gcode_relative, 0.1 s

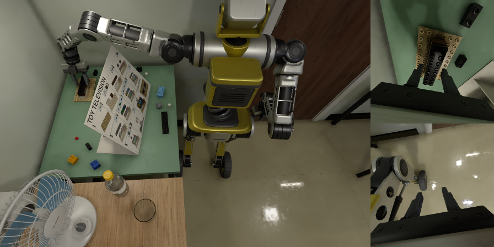R 90 -280 598, 0 0 -100, 18 -98 0, 48. L 138 707 812, -28 -5 -96, 10 -100 2, 45. Base. Camera -597 187 1677, 51 -3 -86, 2 -100 4

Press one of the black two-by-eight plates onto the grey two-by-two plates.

T2 G91 G1 X0.2 Y-0.1 Z0.7 A0.0 B0.0 C0.0 S47.7
